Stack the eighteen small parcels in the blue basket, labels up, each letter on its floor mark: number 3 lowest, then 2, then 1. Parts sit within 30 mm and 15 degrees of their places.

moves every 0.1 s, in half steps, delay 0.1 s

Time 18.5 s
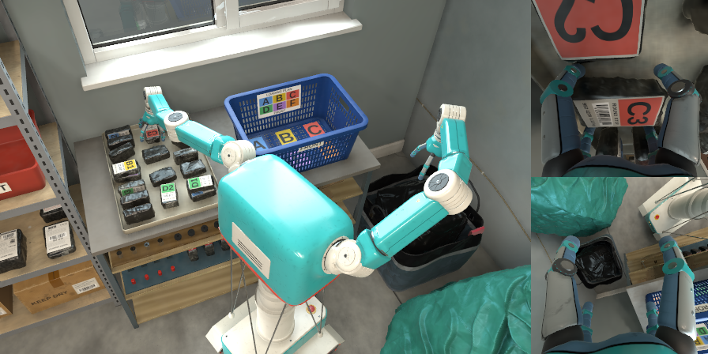C548 R636774515500600500427500568126t500427623i572500623m500572623r428500623e617725444 L367851639480598495584515448112t500563623i563500623m500437623r436500623e414788580

Li488500500m500512500r511500500
L499494498t500500501i497500501m500503501r502500501
L499484498t500498501i489500501m500511501r511500501
L501464497t500491502i481500501m500519501r520500501e489492488
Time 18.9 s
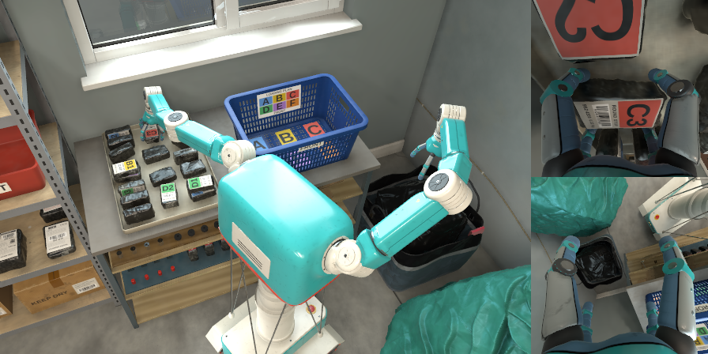C548 R636774515500600500427500568126t500427623i572500623m500572623r428500623e617725444 L367850639480598495584515448102t500558624i558500623m500442623r441500623e414788579

L504444495500498500500t500487501i477500500m500522500r522500500
L519422493503492501500r519500500
L537406492504484500500
L562404493506470499500
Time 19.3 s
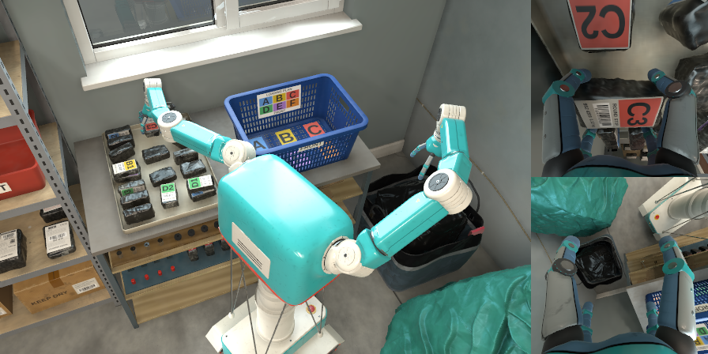C548 R636774515500600500427500568126t500427623i572500623m500572623r428500623e617725444 L371835638480598496587516454099t500557624i557500624m500444623r444500624e408782573

L582408498510458497500r519501500e482448473
L598416501511452494500i478501500r519501500e491432478
L608422504511448494500e502430490
L611424505509444495500e510442502
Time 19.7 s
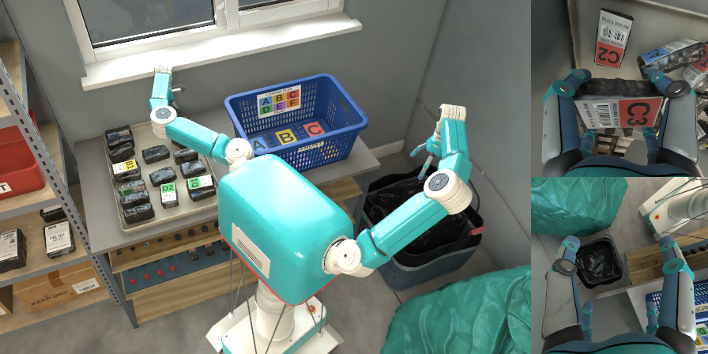C548 R636774515500600500427500568126t500427623i572500623m500572623r428500623e617725444 L392816638484599497598515488099t500557624i556500624m500444623r444500624e406769568

L610426508509444495500e514454509
L609426506508444494500i479501499r519501500e517464516
L609424506508442494500i479501499m501520500r519501500e521468518
L610426508508442494500i479502499m501520500r519502500e526466525
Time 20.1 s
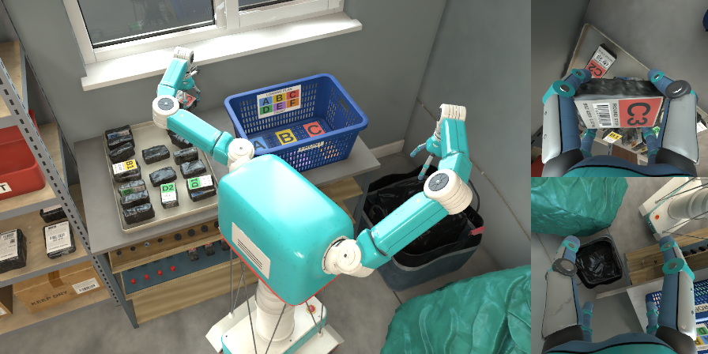C548 R636774515500600500427500568126t500427623i572500623m500572623r428500623e617725444 L417800640489599498595511530099t500557624i556500624m500444623r444500624e410760571

L612432507508442494500i479502500m501520500r519502500
L616448507508440494500i479502500m501520500r519502500
L621462507507436492500i479502500m501520500r519502500
L624478508505434493500i479502499m501520500r519502500
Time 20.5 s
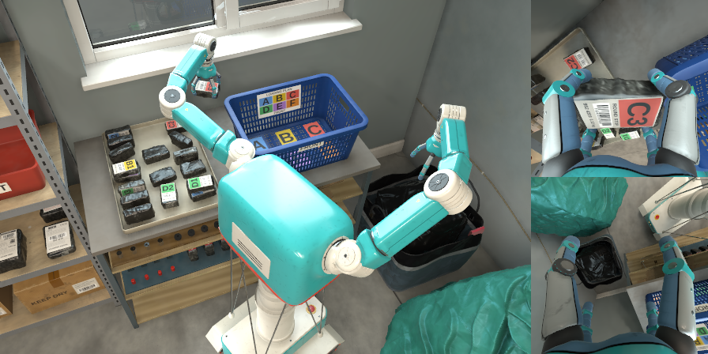C548 R636774515500600500427500568126t500427623i572500623m500572623r428500623e617725444 L443789642495600500572504569099t500557624i556500624m500444623r444500624e416756579

L628492508505432493500i479502499m501520500r519502500
L631500509504432491500i479502499m501520500r519502500
L631500509503432489500i479502500m501520500r519502500
L631502509503432489500i479503500m501520500r519503500
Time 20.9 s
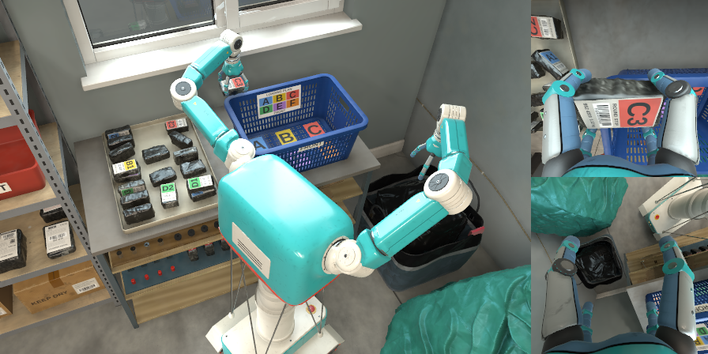C548 R636774515500600500427500568126t500427623i572500623m500572623r428500623e617725444 L472789644501600501530499595099t500557624i556500624m500444623r444500624e427756589

L630502507502432490500i479503500m501520500r519503500
L630502507500432491500i479503499m501520500r519503500e574498547
L631502509499432489500i479503499m501520500r519503500e579498543
L631500509499432489500i479503499m501520500r519503500e583502538
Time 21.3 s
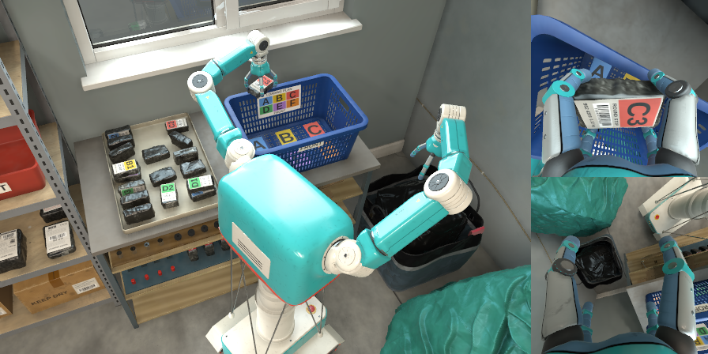C548 R636774515500600500427500568126t500427623i572500623m500572623r428500623e617725444 L501790646506600503480498598099t500557624i556500624m500444623r444500624e443756600

L628504508496432488500i479503500m502520500r519503500e590502534
L631504509496432488500i479503500m502520500r519503500
L628506508496432488500i479503500m502520500r519503500
L620518505496436488500i479504499m502520500r519504500
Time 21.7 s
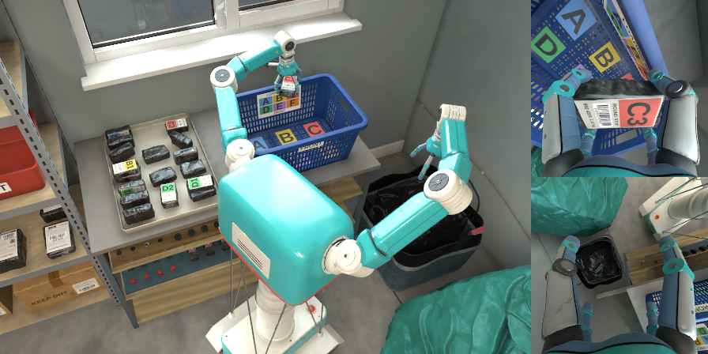C548 R636774515500600500427500568126t500427623i572500623m500572623r428500623e617725444 L530792648512599505435504575099t500557624i556500624m500444623r444500624e464756607

L607536505496444488500i478504499m502520500r519504500
L584566506495456491500i478504499m502520500r519504500
L561592504496468493500i478504500m502520500r519504500
L538612503497478495500i478504499m502520500r519504500
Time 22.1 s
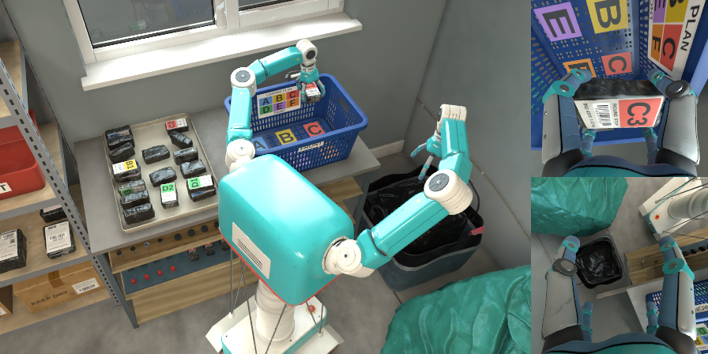C548 R636774515500600500427500568126t500427623i572500623m500572623r428500623e617725444 L550806649516598506413511549099t500557624i556500624m500444623r444500624e479762609

L523620501498486496500i478504499m502520500r519504500
L513618500499492498500i478504499m502520500r519504500
L507606501i478504499m502520500r519504500
L504578500500498500500i478504499m502520500r519504500
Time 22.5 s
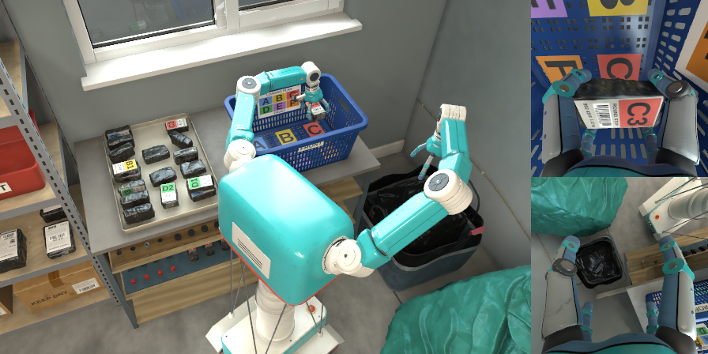C548 R636774515500600500427500568126t500427623i572500623m500572623r428500623e617725444 L554832649517598507410513542099t500557624i556500624m500444623r444500624e481773611

L503548501i478504499m502519500r519504500
L502520499501498497500i478504499m502519500r519504500
Li478504499m502519500r519504500
L497494499500500500500i478504499m502519500r519504500
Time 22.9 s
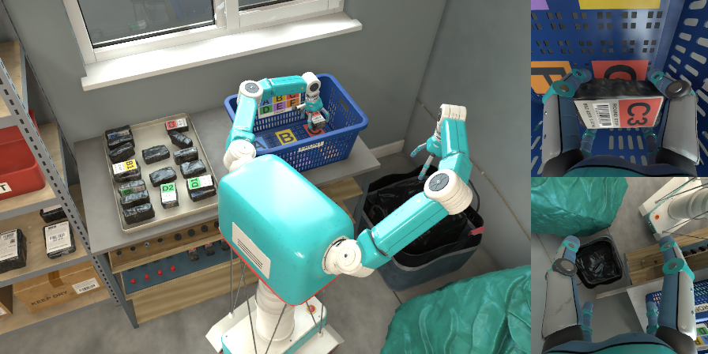C548 R636774515500600500427500568126t500427623i572500623m500572623r428500623e617725444 L554839650518598507410514541099t500557624i556500624m500444623r444500624e482776611

Li478504499m502519500r519504500
Li478505499m502519500r519505500
Li478505499m502519500r519505500
Li478505499m502519500r518505500
Li478505499m502519500r518505500
L499494498i478505499m502519500r518505500
Li478505499m502519500r518505500
Lt500488500i478505499m502519500r518505500
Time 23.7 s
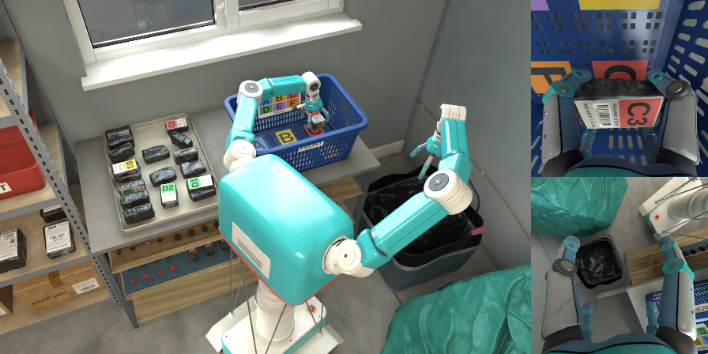C548 R636774515500600500427500568126t500427623i572500623m500572623r428500623e617725444 L554839650517598507410513541099t500557624i556500624m500444623r444500624e482776611

Li478505499m502519500r518505500
L497496499i478505499m502518500r518505500
L497504499i478505499m502518500r518505500
L498522501i477505499m503518500r518505500
L499538503500502500500i477505499m503518500r518505500
L499546503i477505499m503518500r518505500
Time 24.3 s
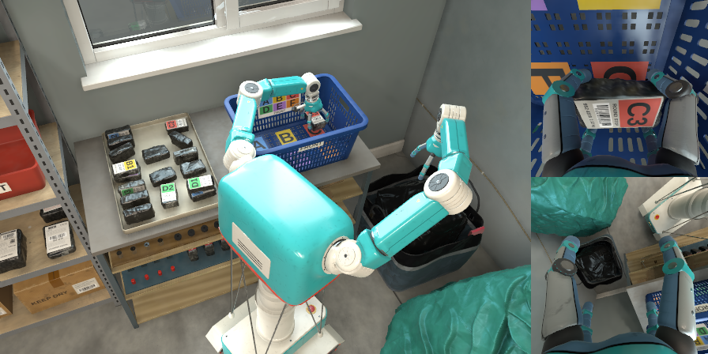C548 R636774515500600500427500568126t500427623i572500623m500572623r428500623e617725444 L554843650517598507410513541099t500557624i556500624m500444623r444500624e483779611

L498540501500502500500i477505499m503518500r518505500
L497524499i477505499m503518500r518505500
L499510498i477505499m503518500r518505500
Lt500487500i477505499m503518500r518506500
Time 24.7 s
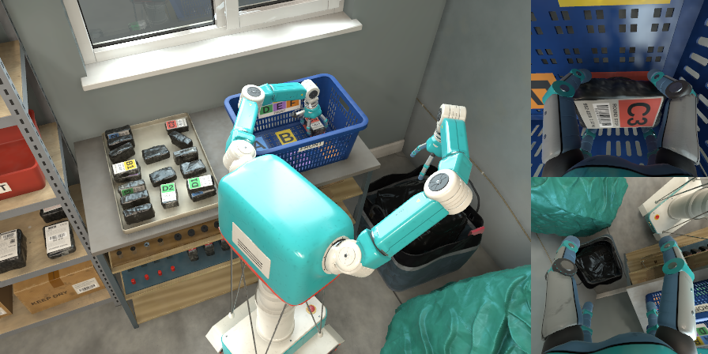C548 R636774515500600500427500568126t500427623i572500623m500572623r428500623e617725444 L554851650517598506410513542099t500557624i556500624m500444623r444500624e484782611

Li477505499m503518500r518506500
Li477506499m503518500r518506500
Li477506499m503518500r518506500
Lt500494501i488503501m501509501r509503501
Lt500501500i500500501m500500501r500500501
L499496498t500502500i502500500m500499500r499500500
Lt500502500i502500500m500498500r498500500
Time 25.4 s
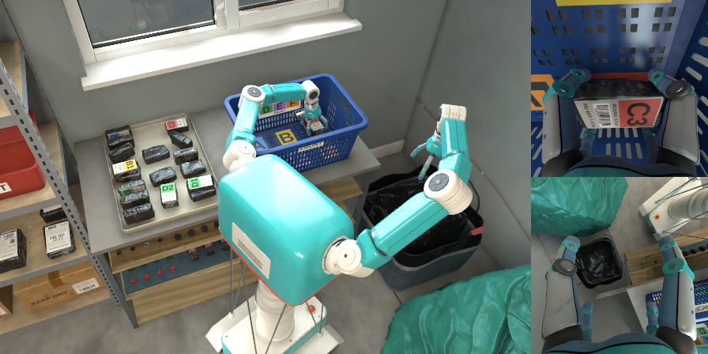C548 R636774515500600500427500568126t500427623i572500623m500572623r428500623e617725444 L554851650517598507410513542102t500558624i558500624m500443624r442500624e484782611

L497490499t500503500i503500500m500497500r497500500
L497480499t500508500i508500500m500492500r492500500
L498458501t500510499i510500499m500489499r489500499
L497432499t500506499i506500499m500493499r493500499
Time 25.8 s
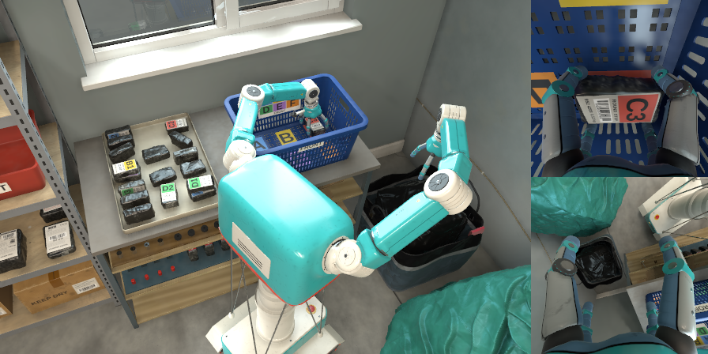C548 R636774515500600500427500568126t500427623i572500623m500572623r428500623e617725444 L554846650517598506410513542117t500566624i566500624m500436624r435500624e483780611

L496408497
L495388498500498500500
L495376498
L492372497498498501500
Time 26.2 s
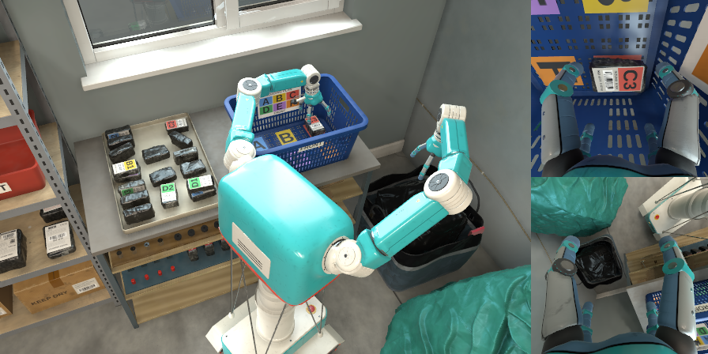C548 R636774515500600500427500568126t500427623i572500623m500572623r428500623e617725444 L553824650517598507410513542122t500568623i568500623m500432623r432500623e481770610

L483376498498496501500
L467384497498490501500
L440404497498484501500
L413426498499478503500
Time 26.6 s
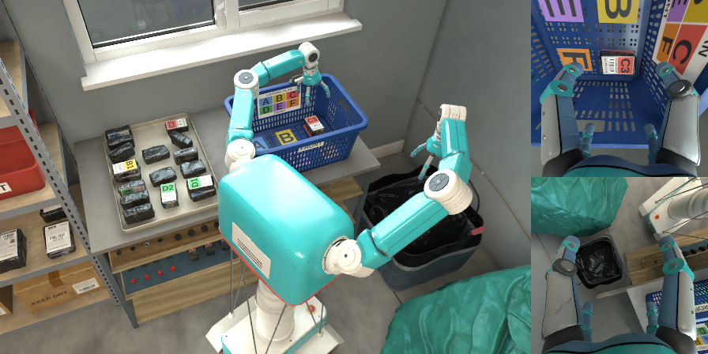C548 R636774515500600500427500568126t500427623i572500623m500572623r428500623e617725444 L546799650516598506407513535122t500568623i568500623m500432623r432500623e477760608

L393450497499472503500
L379470498499468503500
L372482497499466503500
L372490497497464504500
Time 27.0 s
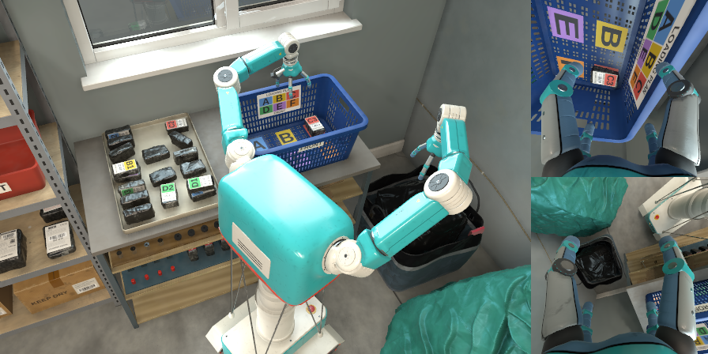C548 R636774515500600500427500568126t500427623i572500623m500572623r428500623e617725444 L521792650513599510401512512122t500568623i568500623m500432623r432500623e456757605

L372494497498464501500
L372494497498466501500
L370496498499466503500
L372498497499466503500
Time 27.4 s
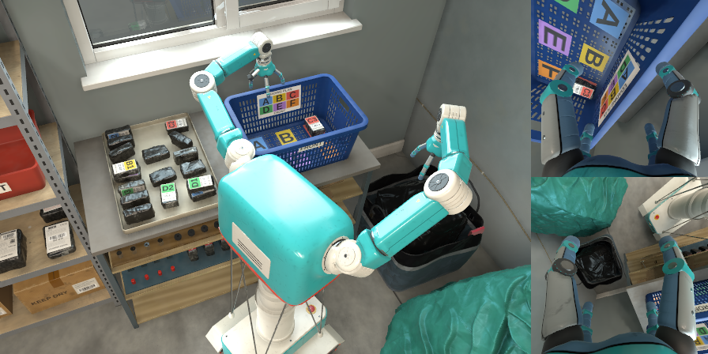C548 R636774515500600500427500568126t500427623i572500623m500572623r428500623e617725444 L492791649509599511402510485122t500568623i568500623m500432623r432500623e436756596

L372498497501466502500
L372496497501464502500
L372496497501464502500e444502448
L373498499501466502500e449506450
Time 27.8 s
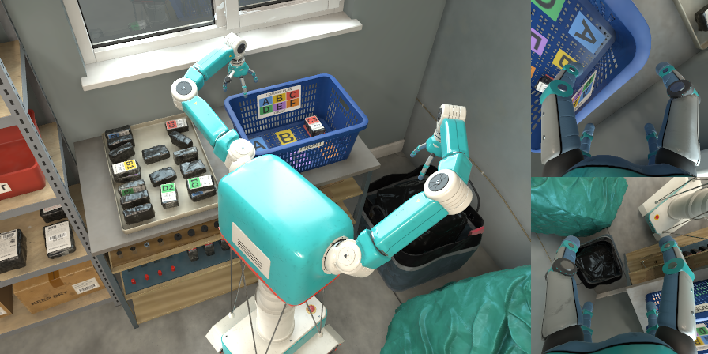C548 R636774515500600500427500568126t500427623i572500623m500572623r428500623e617725444 L464791649504599514409510460122t500568623i568500623m500432623r432500623e421756584

L373502499503466501500
L375510498503466501500
L381526497502468499500
L391546498502470499500
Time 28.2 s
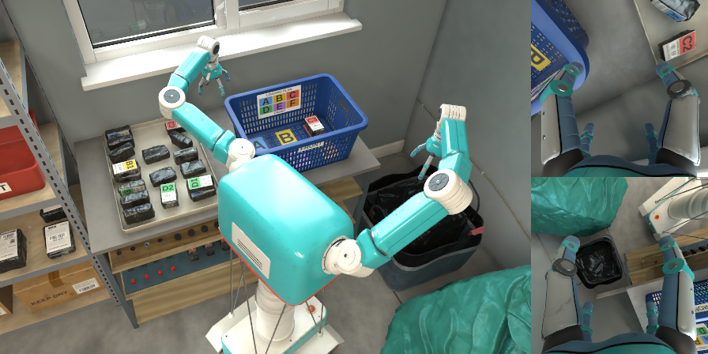C548 R636774515500600500427500568126t500427623i572500623m500572623r428500623e617725444 L437795649501599516422511438122t500568623i568500623m500432623r432500623e412756573

L399564501503472501500e477512469
L404576503503474501500
L408584505504476498500
L407586508504476498500
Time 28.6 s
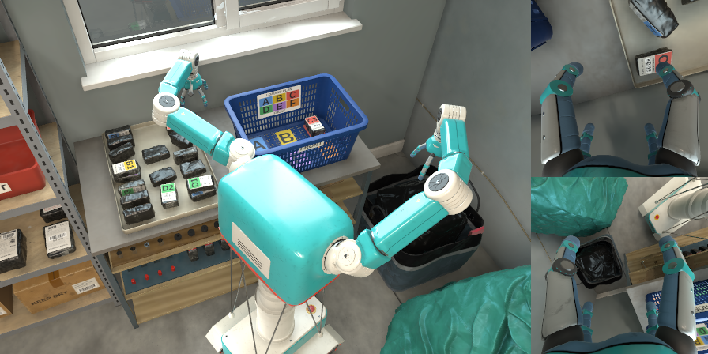C548 R636774515500600500427500568126t500427623i572500623m500572623r428500623e617725444 L415811649498598518436512424122t500568623i568500623m500432623r432500623e408759568

L410582509503476501500e497518504
L419574509503478501500e500522513
L435560509503484501500
L455540505502488499500
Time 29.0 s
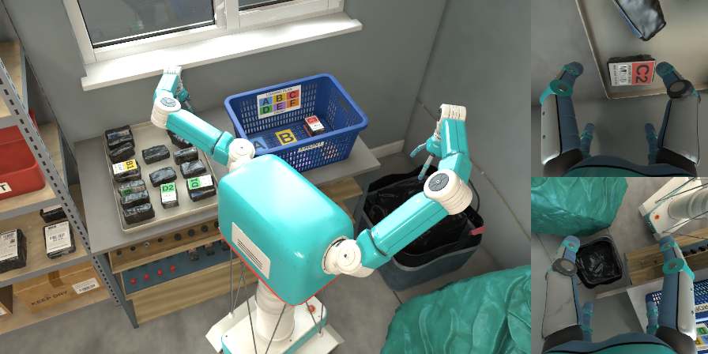C548 R636774515500600500427500568126t500427623i572500623m500572623r428500623e617725444 L398828651495598519449514415122t500568623i568500623m500432623r432500623e408763570

L475520504502494499500
L489506501
hold
hold
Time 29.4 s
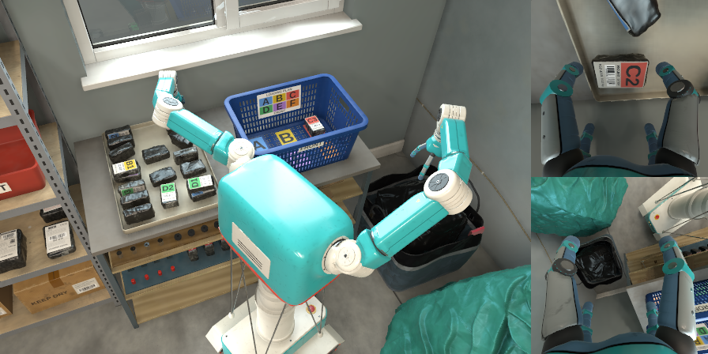C548 R636774515500600500427500568126t500427623i572500623m500572623r428500623e617725444 L394831652495598519451514414122t500568623i568500623m500432623r432500623e409763571

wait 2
L502498499
L502500499
hold
L500498500
hold
